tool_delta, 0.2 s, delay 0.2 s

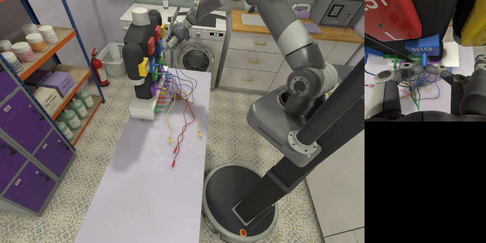R -76 583 1077, -63 76 -12, 14 26 96, 3, tips 0 -16 158, 30 120 161, 0 10 160, -30 118 163. Base. Camera 887, 3 76 64, 100 -3 0

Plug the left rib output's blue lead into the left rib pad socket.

R512496512500501500497t500507497i500493505m500491495r500500500 B500500500
